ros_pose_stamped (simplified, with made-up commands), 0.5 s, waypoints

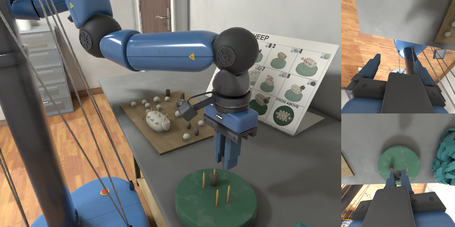R 314 -571 124, 1 1 -100, 16 -99 0, 18. L 177 216 201, -7 0 -100, 0 -100 0, 94. Base. Camera 59 -916 454, 32 82 -47, 92 -38 -4
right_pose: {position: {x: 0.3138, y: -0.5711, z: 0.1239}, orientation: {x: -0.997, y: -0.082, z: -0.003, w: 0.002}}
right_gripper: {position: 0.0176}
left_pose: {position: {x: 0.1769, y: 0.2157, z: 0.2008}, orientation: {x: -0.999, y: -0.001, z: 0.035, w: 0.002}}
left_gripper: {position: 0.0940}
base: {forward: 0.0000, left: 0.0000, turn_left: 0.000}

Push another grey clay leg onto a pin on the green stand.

right_pose: {position: {x: 0.3043, y: -0.6016, z: 0.1120}, orientation: {x: -0.996, y: -0.085, z: -0.001, w: -0.002}}
right_gripper: {position: 0.0000}
left_pose: {position: {x: 0.1770, y: 0.2161, z: 0.2007}, orientation: {x: -0.999, y: -0.001, z: 0.036, w: 0.002}}
